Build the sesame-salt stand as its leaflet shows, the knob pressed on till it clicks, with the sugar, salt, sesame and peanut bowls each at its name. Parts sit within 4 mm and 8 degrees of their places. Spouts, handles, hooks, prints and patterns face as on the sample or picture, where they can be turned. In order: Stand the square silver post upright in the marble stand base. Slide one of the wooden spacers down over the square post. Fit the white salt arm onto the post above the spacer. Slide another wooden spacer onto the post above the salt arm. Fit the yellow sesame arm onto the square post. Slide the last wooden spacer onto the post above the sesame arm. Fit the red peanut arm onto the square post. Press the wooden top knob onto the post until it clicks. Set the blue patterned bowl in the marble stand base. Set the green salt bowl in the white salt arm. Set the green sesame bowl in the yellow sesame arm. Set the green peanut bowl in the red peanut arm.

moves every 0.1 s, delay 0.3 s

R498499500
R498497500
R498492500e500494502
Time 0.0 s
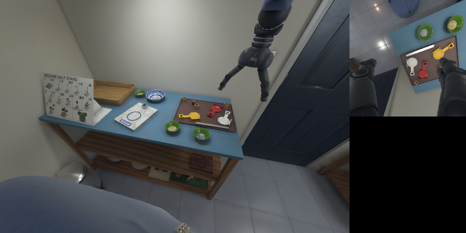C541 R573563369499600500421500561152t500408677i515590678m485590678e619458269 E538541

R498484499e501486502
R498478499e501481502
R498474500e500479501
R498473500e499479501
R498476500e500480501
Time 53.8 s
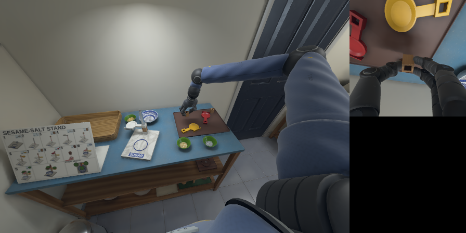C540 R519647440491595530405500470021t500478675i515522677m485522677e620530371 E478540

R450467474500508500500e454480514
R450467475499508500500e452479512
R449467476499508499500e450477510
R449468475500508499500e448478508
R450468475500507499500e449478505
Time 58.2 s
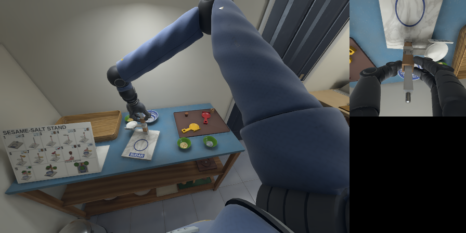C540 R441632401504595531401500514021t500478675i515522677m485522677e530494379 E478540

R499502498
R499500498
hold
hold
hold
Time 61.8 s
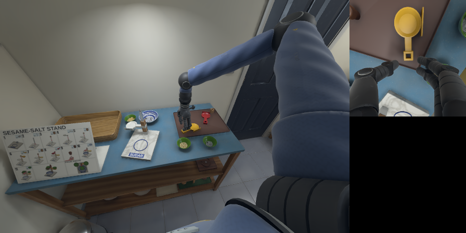C540 R513653408499600501545501411044t500466676i515533678m485533678e601510376 E478540

R500501498e505511501
Re501506501
hold
hold
hold
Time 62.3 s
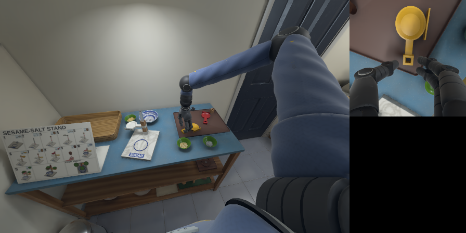C540 R514658408499600501549501413044t500466676i515533678m485533678e604518377 E478540

hold
R499505499e503515502
R499511498e505527504
R500515498499500500500e507531504
R500514499e506528503
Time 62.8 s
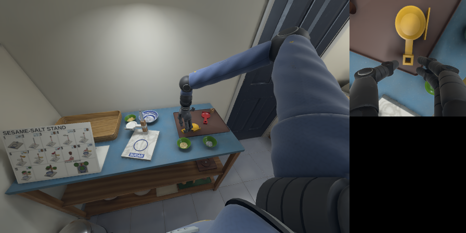C540 R514658408500600501549501413044t500466676i515533678m485533678e604518377 E478540

R500513498e502522503
R499508499
R499503499
hold
hold
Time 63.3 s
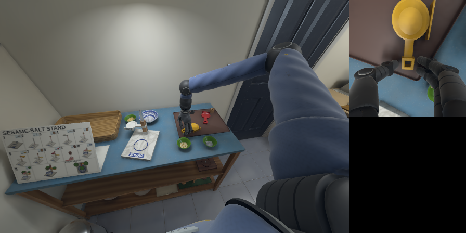C540 R514665407500600499549500413044t500466676i515533678m485533678e607530379 E478540

hold
R499499499500499499500t500508501i500491500m500491500
Rt500511501i500487500m500487500
Rt500512500i500487500m500487500
R500499498t500506498i500495498m500496498
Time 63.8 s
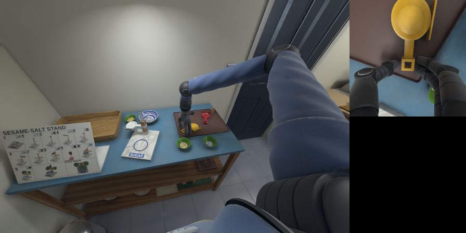C540 R514667408500600500550500413044t500466676i515532678m485533678e607531379 E478540

Rt500516493i500489495m500491495
R500499498t500526488i500482492m500483492
R499493499t500527488i500479492m500480493
R497485499i500478492m500479493
R492474498500502500500
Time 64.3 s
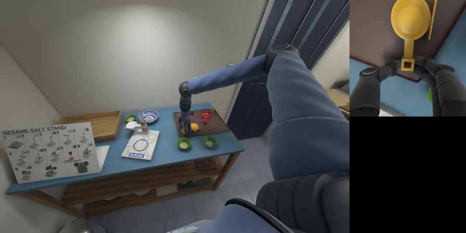C540 R514667408500600500550500413026t500475676i515524678m485524677e606531379 E478540

R484464497500504500500
R469459496500507499500e478479505
R456459496500511498500e462477510
R449459495500513498500e456479511
R448459495500513498500e455481510
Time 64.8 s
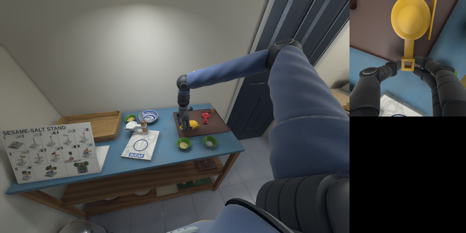C540 R509655407500600500546500411025t500476676i515524678m485524677e605527379 E478540

R449458495500513498500e455477507
R449458494501513498500e449465502
R449458494501513498500e447462498
R448458494500513498500e445458493
R449459495500513499500e447464491
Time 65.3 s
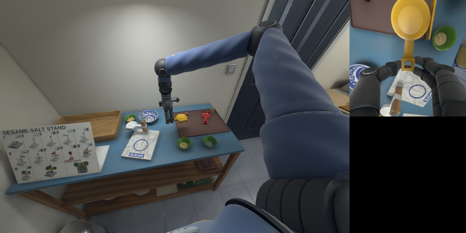C540 R482633405503600499524499403025t500476676i515524678m485524677e583513383 E478540

R449459495501513499500e451472491
R453462495501512499500e452471487
R458467495501510499500e455474487
R465475495501509499500e464487492
R472484496501507499500e471497496
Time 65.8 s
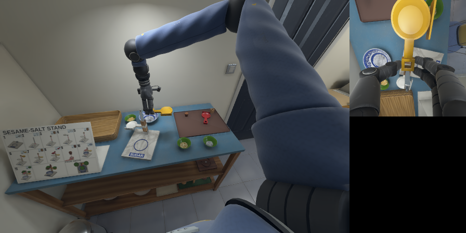C540 R455611403506600499499499400025t500476676i515524678m485524677e554492380 E478540

R483498498500504500500e482504500
R492507499500502500500
R498508499
R499503498
hold
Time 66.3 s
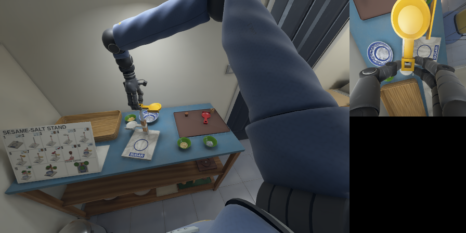C540 R441603402508600499486500401025t500476676i515524678m485524677e537484375 E478540

hold
hold
hold
R499502500499500501500
R498505500499500502500
R499507500499500502500
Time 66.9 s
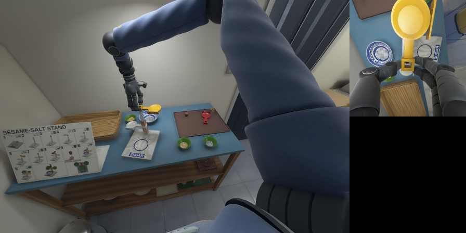C540 R440605401507600499486500401025t500476676i515524678m485524677e536486376 E478540

R499508500498500502500
R499509499
R499509499
R499510498
R500513498
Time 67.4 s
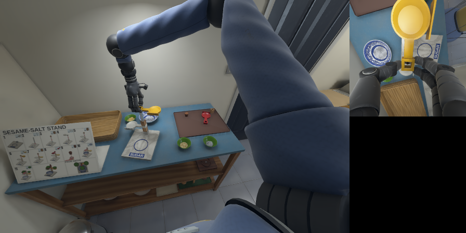C540 R440608402504600497486497401025t500476676i515524678m485524677e538489378 E478540

R500519498
R500524499
R500526499e496516507
R500525498e496515506
R500519498
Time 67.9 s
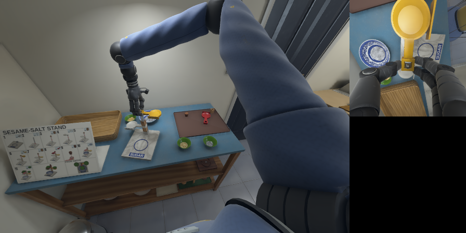C540 R440616402504600496486497401025t500476676i515524678m485524677e538494380 E478540

R501515498
R500509498
R500505498
hold
hold
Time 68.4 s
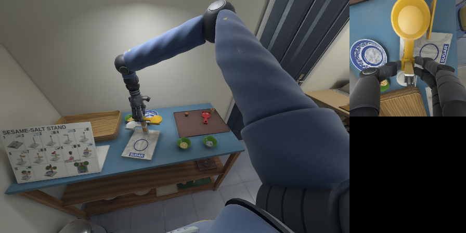C540 R440629402504600496486497401025t500476676i515524678m485524677e536501383 E478540

hold
hold
Rt500513495i500488496m500489497
Rt500499500i500499500m500499500
Rt500499500i500501500m500501500
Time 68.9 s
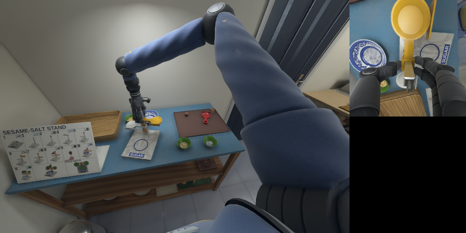C540 R440630402504600496486497401025t500476676i515524678m485524677e536502383 E478540

R499500499t500498500i500503500m500503500
Rt500497500i500504500m500504500
R499499499t500494500i500507500m500507500
R500493498t500494500
R502487498
R508482497
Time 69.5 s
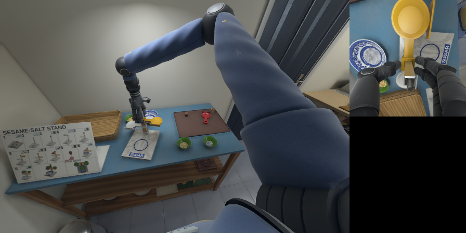C540 R440631402504600496486497401034t500471676i515528678m485527678e536502383 E478540

R514480497
R523482499501502500500e522489497
R532486502502506499500
R541488511503515497500
R547491520504522495500
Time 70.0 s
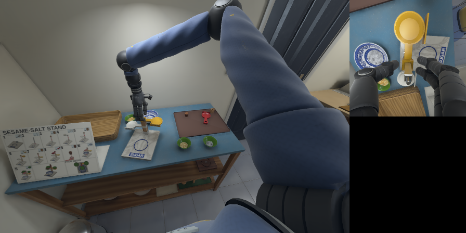C540 R445623402504600497486497401044t500466676i515533678m485532678e541498382 E478540

R551493525506526495500e529498498
R553495526507527495500e529498497
R553498526508528495500e529502498
R554503526509528496500e528507500
R553507527510527496500e528509500
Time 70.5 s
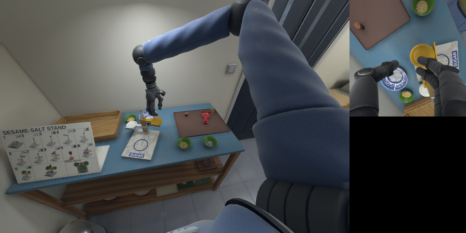C540 R470619411509600503452507412044t500466676i515533678m485533678e558495380 E478540

R553511527510527497500e527512501
R552513526510526497500e526514501
R553514526510526498500e525514500
R552514525511526498500
R552513525512526499500
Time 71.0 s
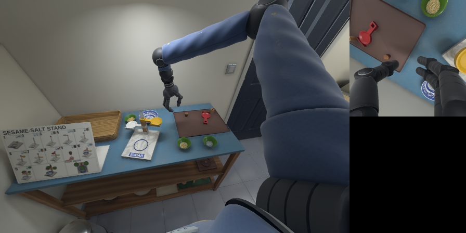C540 R499623427519598511416522450044t500466676i515533678m485533678e575498379 E478540

R552513525513525499500e525517499
R553514526513525499500e523516499
R552513526513525500500e523516498
R552514526514525501500e523518498
R552514525514524501500e523519497
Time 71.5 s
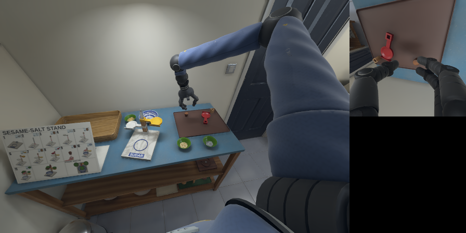C540 R528631442528594519404528501044t500466676i515533678m485533678e590505378 E478540

R552514525515524501500e522519497
R552513526515524502500e521520497
R549512525515522503500e520519497
R546512522514520502500e517518497
R540511520513517502500e514517498
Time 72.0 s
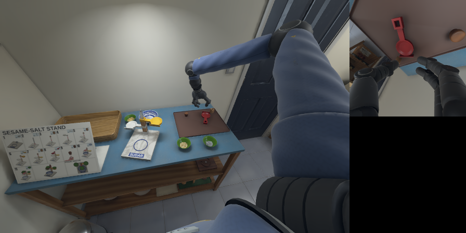C540 R558640457537589527416519551044t500466676i515533678m485533678e602513376 E478540

R529512516510513502500
R520513511507508501500e508521501
R511513506504504500500e507525502
R505511502e505521502
R501506500502500500500
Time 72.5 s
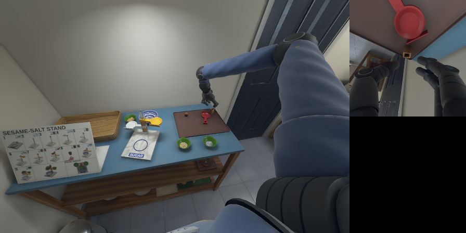C540 R579647468542585532437502578044t500466676i515533678m485533678e611521374 E478540

R500503499501500500500
R499499499
hold
hold
hold
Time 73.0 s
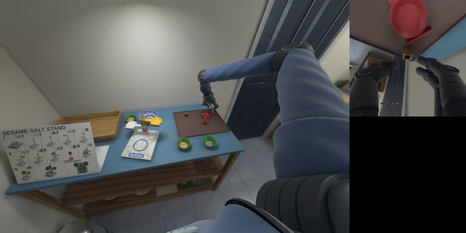C540 R582652470543584533439500579044t500466676i515533678m485533678e614529375 E478540

hold
hold
R499497498
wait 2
R499498499
hold
R499499499
R501503499
R502508499
R503514499501499499500
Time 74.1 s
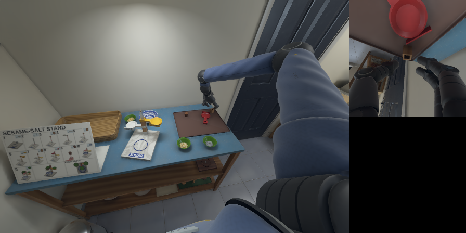C540 R582652470543584533439500579044t500466676i515533678m485533678e614529375 E478540

R503517500e501517502
R503516500e502520502
R503512500e503519501
R501508500
R501506499
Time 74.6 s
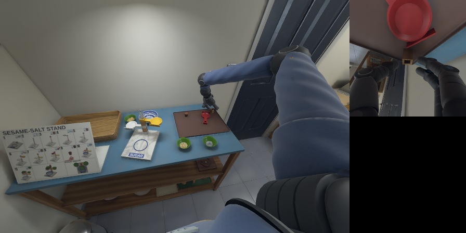C540 R583658470543583534438500579044t500466676i515533678m485533678e614533375 E478540

R499502499
hold
hold
R500498499
hold
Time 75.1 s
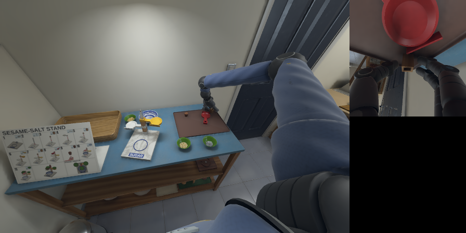C540 R584664471543583534438500579044t500466676i515533678m485533678e615538376 E478540

hold
R499498498500499500500t500507500i500491500m500492500
Rt500511500i500488500m500489500
Rt500511500i500488500m500489500
Rt500501500i500499500m500499500
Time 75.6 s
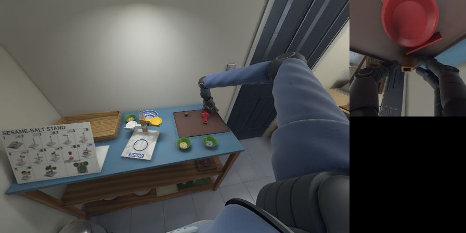C540 R584664471543583534438500579043t500466676i515532678m485532678e615538376 E478540

Rt500506498i500494498m500495499
R500497499t500517493i500486494m500487495
R499492499t500526488i500479491m500479492
R498486498t500525489i500480492
R492477495500499500500t500525489i500480492
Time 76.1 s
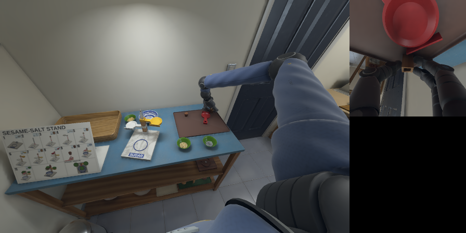C540 R584664471543583534438500578024t500476676i515522678m485523678e615538375 E478540

R483469491500498500500
R469470483499495500500e494485501
R456474477498493500500e490486503
R448476474498493501500e486487505
R447477473499493501500e484488506
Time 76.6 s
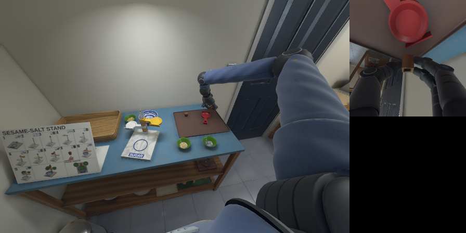C540 R579653468542584536436499576022t500477675i515521677m485522677e616534374 E478540

R447478473499493500500e481488507
R447478473498492500500e476479507
R446478473498492501500e469471507
R446476473499492501500e468472506
R446477472499492500500e465468504
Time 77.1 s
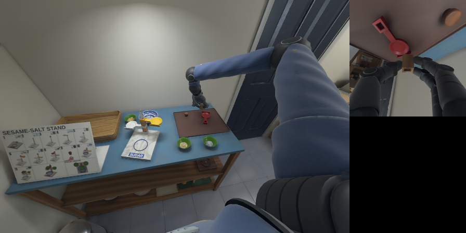C540 R551641455535585540425500566022t500477675i515521677m485522677e610525376 E478540

R447478472499492500500e466470503
R447477473499493501500e468478503
R447477473499493501500e462471500
R448477473499492500500e459469498
R447476473500492500500e463477499
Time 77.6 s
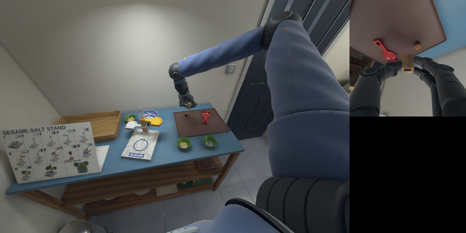C540 R523630441528585544416500554022t500477675i515521677m485522677e592507379 E478540

R447477473500492500500e466485500
R448478473500492500500e466487500
R447478474500492500500e465486498
R448478473500492500500e464484496
R448478473500492500500e462480492
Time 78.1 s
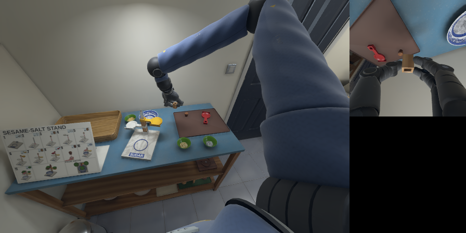C540 R494618427522585548409500541022t500477675i515521677m485522677e571493378 E478540

R449478474500493500500e458471485
R449477474501493500500e458474484
R449477473501492500500e462481486
R453480475501492500500e461475480
R459483479501493500500e464476479
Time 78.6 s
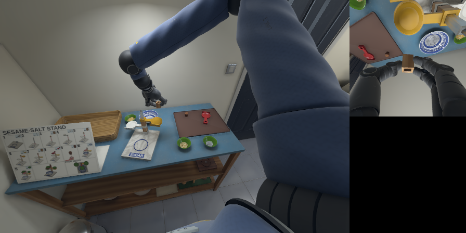C540 R466607413515585551404500527022t500477675i515521677m485522677e548480373 E478540

R466489482501495500500e472489487
R474498486500496500500e480500496
R484505492
R493509496
R498507498
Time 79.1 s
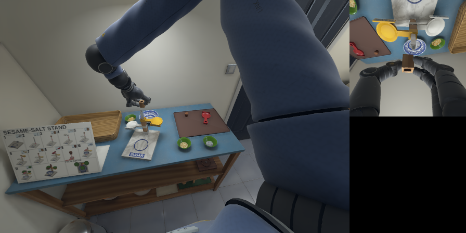C540 R444599402509584554401501515022t500477675i515521677m485522677e528468363 E478540

R500503498
hold
hold
R499499499
hold
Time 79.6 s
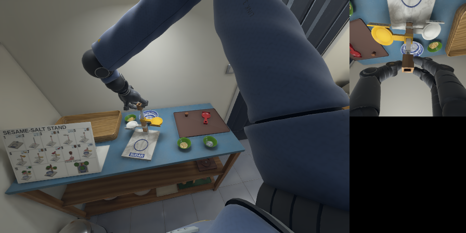C540 R441603400508584554401501514022t500477675i515521677m485522677e523470364 E478540

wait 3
R500499498
hold
hold
R500502498501499501500t500524490i500480493m500480492
R500505498502499502500
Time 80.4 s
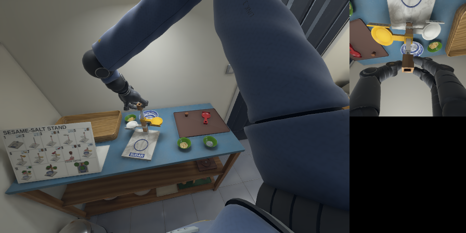C540 R441603401508584554401501514022t500477675i515521677m485522677e523471364 E478540

R501508498502499502500
R501509498
R500509498501500501500
R499509499
R499511499
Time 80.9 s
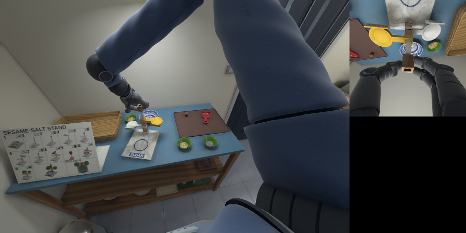C540 R442606400505583556401498513022t500477675i515521677m485522677e524472365 E478540

R499515498e493510505
R499520498
R499522498
R500520499
R500515499
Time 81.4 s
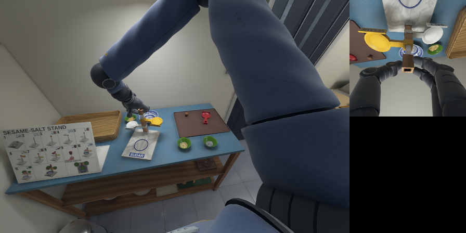C540 R442613400505583556401497513022t500477675i515521677m485522677e522476367 E478540

R499509498
R499505497
R499502498
hold
hold
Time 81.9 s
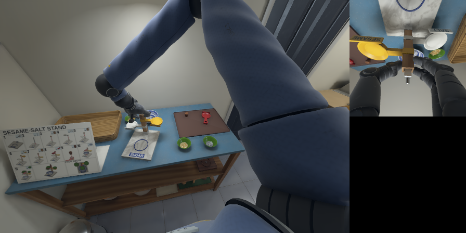C540 R442623400505583556401497513022t500477675i515521677m485522677e518482370 E478540

Rt500518493i500485495m500484495
R500499498500499499500t500506498i500495498m500495498
Rt500499500i500501500m500501500
R499499499500501500500t500498500i500502500m500502500
Rt500497500i500503500m500503500
R499499498500500500500t500497500i500504500m500504500e500500500
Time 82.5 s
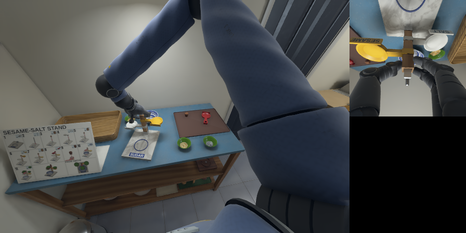C540 R442623400505583556401498512022t500477675i515522678m485522677e518483371 E478540

R499496494500499500500t500492500i500508500m500508500e499497498
R498492489i500507500
R498487483500499499500t500495501i500505500
R501484478500498498500t500498501m500502500
R511483477498492495500
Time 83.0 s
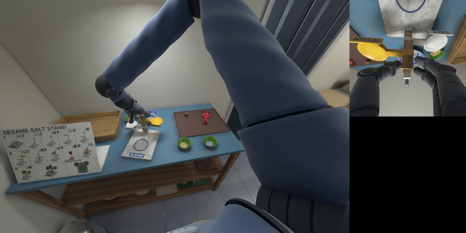C540 R442623399505583556401498512034t500471676i515528678m485528678e518482370 E478540

R523485480495484491500i500501500
R538490489492477488500e550488502
R548497498491471485500e564493505
R552502505491469485500e570501508
R550505508491469485500e569505507
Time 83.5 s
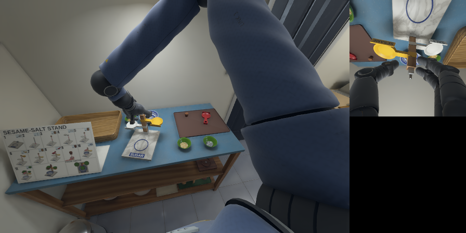C540 R447616390504584554400505499044t500466677i515532678m485532678e524475367 E478540

R548506511492469486500e567509505
R547508512492468487500e565512502
R547509514492469487500e561513500
R547510516493469487500e555515499
R545511518493469488500e549514497
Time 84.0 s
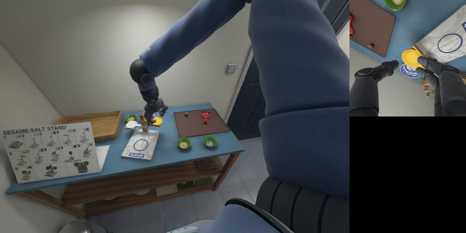C540 R473617392500591541422526443044t500466677i515533678m485532678e558474369 E478540

R544512521493469488500
R542514522493469489500
R542515523494469490500e533515497
R543515523494468491500e529512496
R543515522494468491500
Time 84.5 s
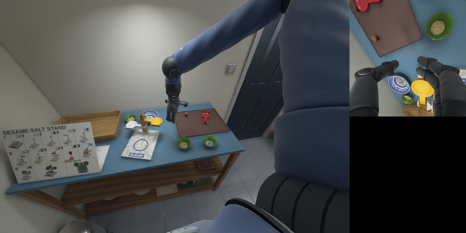C540 R498624402501596528474527407044t500466677i515533678m485532678e586480367 E478540

R543516522494469493500e529522499
R544517522494469494500e534531500
R545518522494468495500e535533499
R544518522494468496500e533531498
R544519521494469498500e529531498
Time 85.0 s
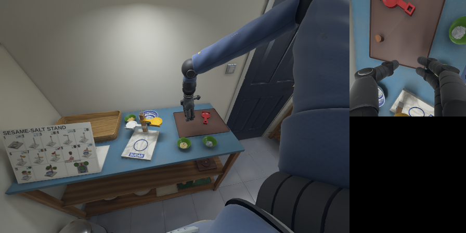C540 R521633415503599516535514407044t500466677i515533678m485532678e603488365 E478540

R545520521495468498500e527532498
R543521519496469499500e525533498
R538520517496474500500e522535499
R530518513497479500500e518534500
R522516509498484500500e513530501
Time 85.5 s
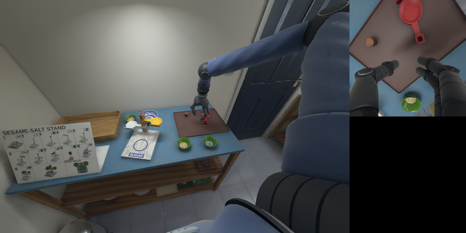C540 R546644427501600506582502443044t500466677i515533678m485532678e620505364 E478540

R513514505499490500500e506523503
R505511502500495500500e504520503
R500507500e502516503
R500503499e502513502
R500501499e502510501
